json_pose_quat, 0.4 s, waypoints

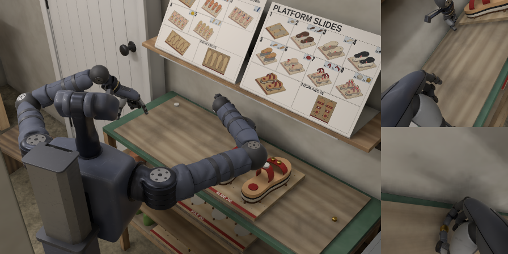R 643 -315 809, 0 0 -100, 62 -79 0, 4, tips 18 33 106, 18 59 108, 7 45 64, -10 41 58, -22 41 52. L 492 111 921, 0 0 -100, -64 77 0, 72, tips 15 12 123, 15 -105 123, 6 -43 74, -10 -41 66, -22 -39 60. Base. Camera -837 -717 1991, 74 32 -59, 39 -92 -1
{"right": {"position": [0.643, -0.315, 0.809], "rotation": [0.001, 0.946, 0.325, 0.001], "gripper": 0.004, "thumb": [0.018, 0.033, 0.106], "index": [0.018, 0.059, 0.108], "middle": [0.007, 0.045, 0.064], "ring": [-0.010, 0.041, 0.058], "little": [-0.022, 0.041, 0.052]}, "left": {"position": [0.492, 0.111, 0.921], "rotation": [0.001, 0.341, -0.940, 0.000], "gripper": 0.072, "thumb": [0.015, 0.012, 0.123], "index": [0.015, -0.105, 0.123], "middle": [0.006, -0.043, 0.074], "ring": [-0.010, -0.041, 0.066], "little": [-0.022, -0.039, 0.060]}, "base": [0.000, 0.000, 0.000]}

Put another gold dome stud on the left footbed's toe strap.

{"right": {"position": [0.571, -0.325, 0.881], "rotation": [0.018, 0.842, 0.538, 0.012], "gripper": 0.000, "thumb": [0.018, 0.036, 0.105], "index": [0.020, 0.055, 0.106], "little": [-0.021, 0.041, 0.052]}, "left": {"thumb": [0.015, 0.013, 0.123], "middle": [0.006, -0.044, 0.074], "little": [-0.021, -0.039, 0.060]}}
